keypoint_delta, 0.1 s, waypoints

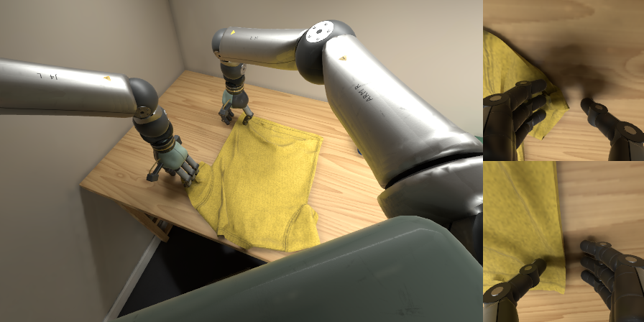R -17 576 599, 3 100 7, -93 0 37, 45, tips 0 -32 145, 23 30 147, 0 30 147, -23 31 147. L -194 572 343, 5 100 -3, -93 6 37, 45, tips 0 32 145, 23 -31 147, 0 -31 147, -23 -31 147. Base. Head -18 55. Camera 596, 0 82 57, 100 0 0

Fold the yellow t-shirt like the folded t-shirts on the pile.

R500504500504500498496500502t500501500i500500500m500500500r500499500 L500506501496500499504500497t500500500i500500500m500501500r500500500 B500500501 E502500
